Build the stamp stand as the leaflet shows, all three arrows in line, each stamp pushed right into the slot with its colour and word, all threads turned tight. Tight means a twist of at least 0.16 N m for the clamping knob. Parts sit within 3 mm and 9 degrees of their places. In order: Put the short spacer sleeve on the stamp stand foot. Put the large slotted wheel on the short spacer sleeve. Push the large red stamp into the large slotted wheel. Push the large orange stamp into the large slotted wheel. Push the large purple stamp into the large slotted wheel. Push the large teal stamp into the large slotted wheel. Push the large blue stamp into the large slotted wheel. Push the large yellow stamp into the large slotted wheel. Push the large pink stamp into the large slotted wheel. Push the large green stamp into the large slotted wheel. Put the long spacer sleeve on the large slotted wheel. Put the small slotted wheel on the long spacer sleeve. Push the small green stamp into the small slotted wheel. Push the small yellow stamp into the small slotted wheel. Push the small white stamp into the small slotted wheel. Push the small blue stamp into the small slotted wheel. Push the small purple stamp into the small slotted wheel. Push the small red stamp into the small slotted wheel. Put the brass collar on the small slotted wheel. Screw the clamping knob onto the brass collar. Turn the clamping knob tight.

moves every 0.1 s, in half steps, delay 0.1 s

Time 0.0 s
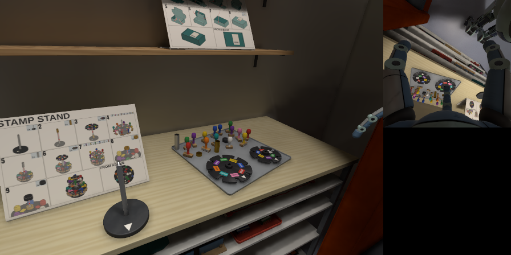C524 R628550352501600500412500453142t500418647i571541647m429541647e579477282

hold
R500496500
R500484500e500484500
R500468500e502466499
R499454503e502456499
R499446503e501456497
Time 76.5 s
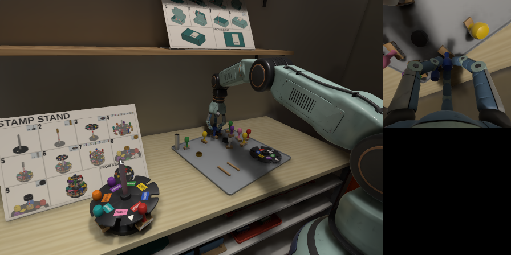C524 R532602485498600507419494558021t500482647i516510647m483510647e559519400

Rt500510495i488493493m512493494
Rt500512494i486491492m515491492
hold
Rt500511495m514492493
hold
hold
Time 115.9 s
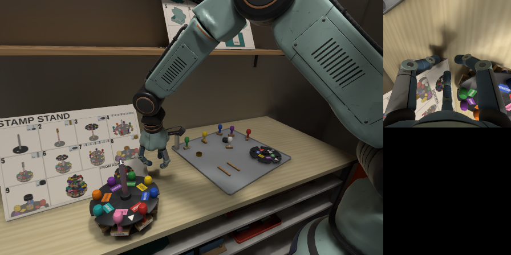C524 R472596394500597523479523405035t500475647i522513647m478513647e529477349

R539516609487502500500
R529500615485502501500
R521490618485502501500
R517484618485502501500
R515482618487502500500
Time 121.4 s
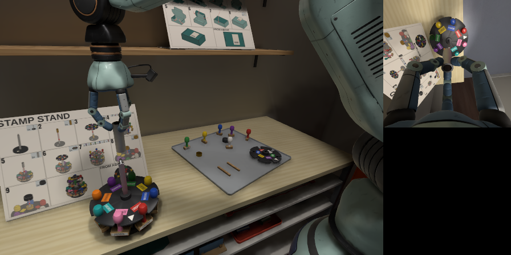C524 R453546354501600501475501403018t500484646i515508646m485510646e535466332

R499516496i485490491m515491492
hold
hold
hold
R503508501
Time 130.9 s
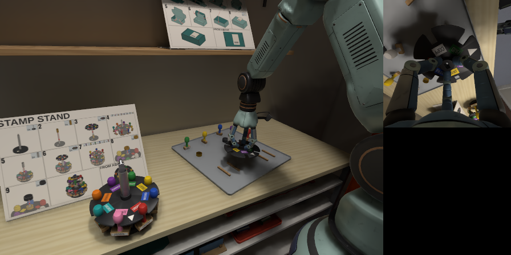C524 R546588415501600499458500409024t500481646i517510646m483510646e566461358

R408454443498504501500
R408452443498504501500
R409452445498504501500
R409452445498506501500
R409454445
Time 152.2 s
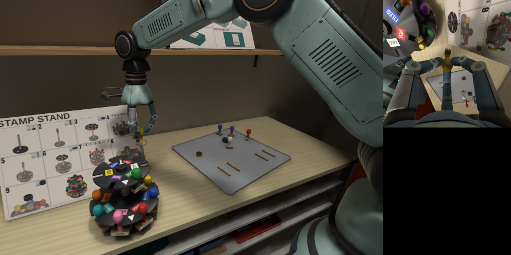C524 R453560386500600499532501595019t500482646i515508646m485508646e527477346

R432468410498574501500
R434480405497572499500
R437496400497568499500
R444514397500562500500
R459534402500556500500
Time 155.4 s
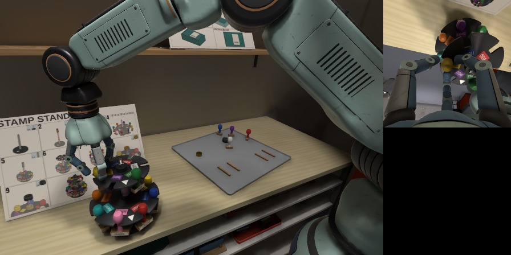C524 R440572347501600502599498516035t500475647i522513647m477513647e519479331

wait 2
R503486503
R507470508
R520460520
R537456535
R556458552500496500500
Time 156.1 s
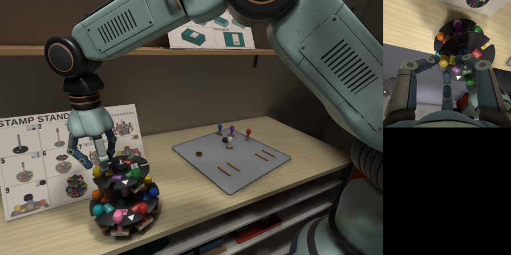C524 R443565350501600502599499516035t500475647i522513647m478513647e524474332

R572466567500490500500
R580478575500486500500
R584486580500484500500
R584492581499482498500
R585498583499478498500
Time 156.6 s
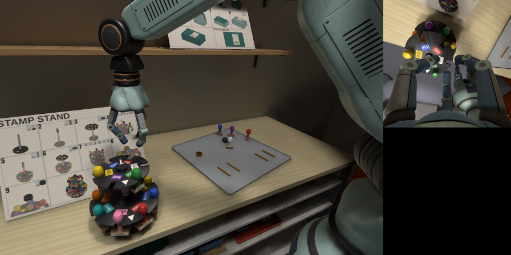C524 R464558370500600501596499527035t500475647i522513647m478513647e540464339

R582504582502476499500
R585508583502476499500
R583514584501476497500
R581520585499474498500
R580524581500474500500
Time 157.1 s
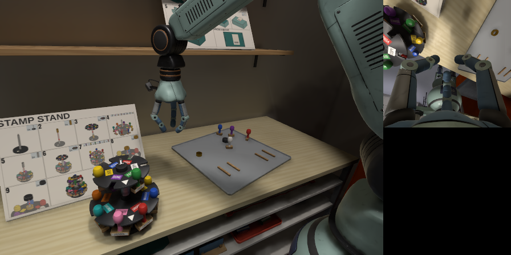C524 R487560393501600501587499549035t500475647i522513647m478513647e550461346

R580526583502474499500
R580530583501472497500
R578532582502472499500
R578536582502472499500
R578536582502474499500
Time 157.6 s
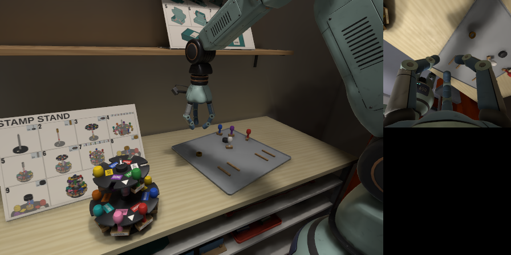C524 R509568416501600501572499569035t500475647i522513647m478513647e556464356

R576536582500476500500
R576538582499476498500
R575542581501476497500
R575544581502476499500
R575546579502480499500
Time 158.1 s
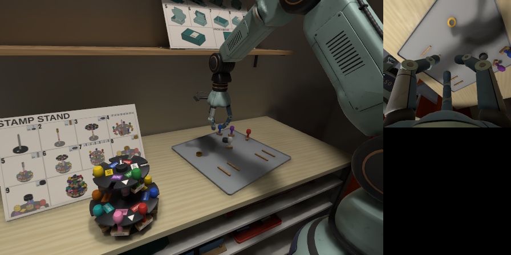C524 R531579438501600500554499584035t500475647i522513647m478513647e561473372

R571550574502482499500
R560552563502486499500
R547552551502490499500
R528546530502492499500
R514534514
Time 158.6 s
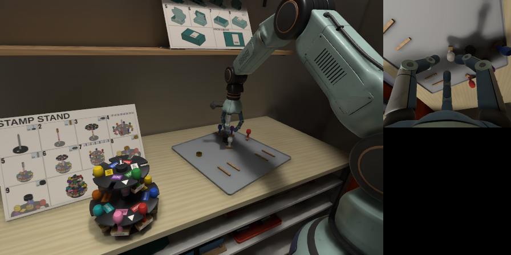C524 R547593456501600501542499591035t500475647i522513647m478513647e565484385

R504518505
hold
R500500500500500500500
R500500500
hold
hold
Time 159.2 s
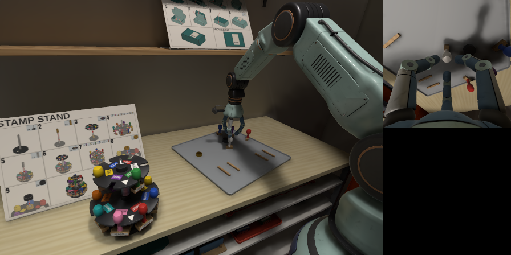C524 R548597457501600501540498591035t500475647i522513647m478513647e565486386

R499514498
R499530498t500501500i499499500m501499500
R498536501t500505498i495497498m506497498
R498530501t500501500i499499500m501500500
R500516500501500502500m501500500
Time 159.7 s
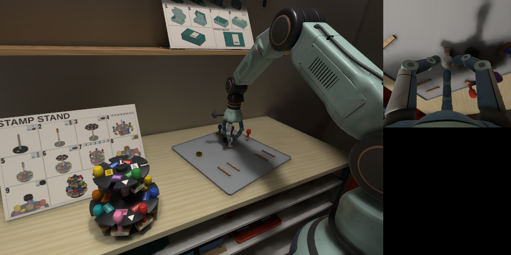C524 R548603457501600501540498591029t500477646i519511646m481511646e564489388

Rt500499501m499501501
hold
R500500500t500505500i496498500m504497500
hold
Rt500506500i496498500m505497500
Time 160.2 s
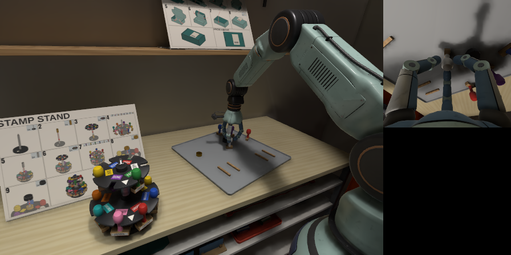C524 R548604457501600501540499591023t500481647i517510647m483510647e565489388

Rt500505500i496497500m504498500
Rt500503498i496497498m504498498
Rt500507496i490494495m510494495
Rt500511494i485492491m515491491
Rm514492492
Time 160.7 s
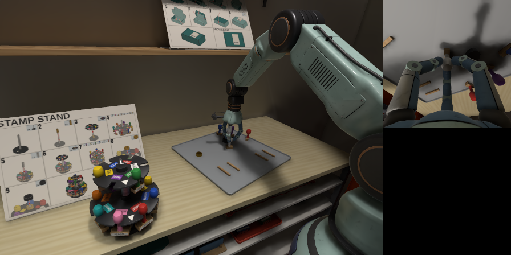C524 R548604457501600501540499591019t500483646i516509646m485509646e565489388

hold
Ri487493493
hold
R500498500
R497486497500502500500
R493472492500504500500
R483456477500510500500
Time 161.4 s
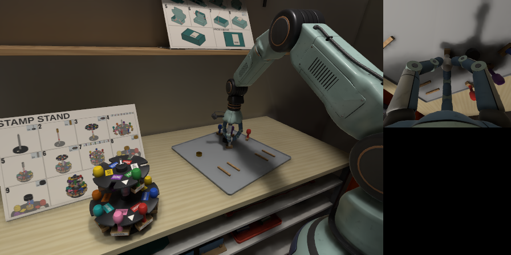C524 R547602456501600501541499591019t500483646i515509646m485508646e564487387

R467444459500516500500
R451444439500522500500
R442450426498528501500
R435456420498532501500
R433462418498534501500
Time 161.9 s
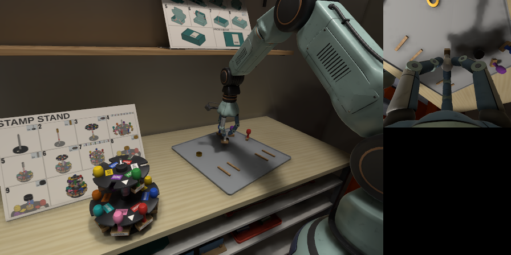C524 R536588441501600502559498581019t500483646i515509646m485508646e560474373

R432466417498536501500
R431468415498538501500
R430476415498540501500
R429482414498542501500
R429484414498542501500
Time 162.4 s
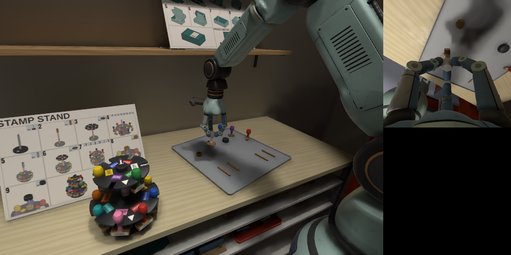C524 R517580418501600501583499555019t500483646i515509646m485508646e555465358

R429484414498540501500
R431484413498538501500
R431482415500538500500
R431482413500536500500
R428484412499532503500
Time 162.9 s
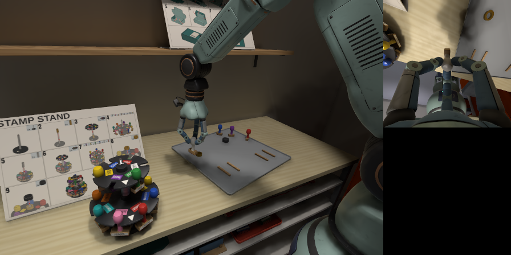C524 R497575394501600502598499521019t500483646i515509646m485508646e550462346

R429484414499528503500
R433486418498524501500
R440488426498518501500
R450490440498510501500
R458494450
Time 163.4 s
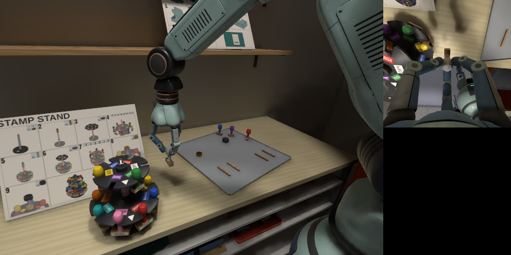C524 R479571372500600502600500499019t500483646i515509646m485508646e544462338

R462498457
R472500466
R481502479
R490502491
hold
